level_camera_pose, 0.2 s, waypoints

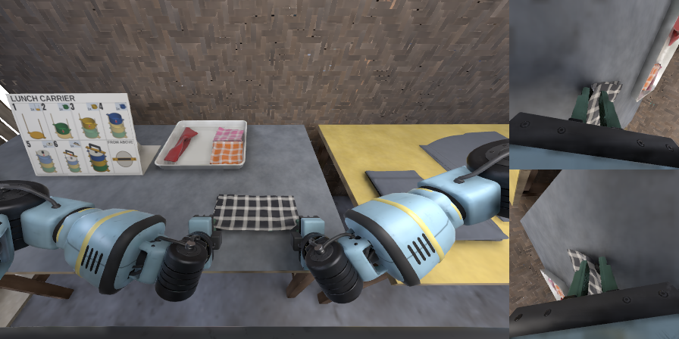R 133 476 227, 0 71 70, 0 70 -71, 18. L -127 477 230, -1 71 71, -1 -71 71, 18. Base. Head 0 46. Camera 1305, 0 72 70, 100 0 0
R533619307500571570500570429018 L468619307499571571499429571018 B500500500 E500500

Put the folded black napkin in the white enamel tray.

R533619305502574567500567426018 L468619306497574568500432574018
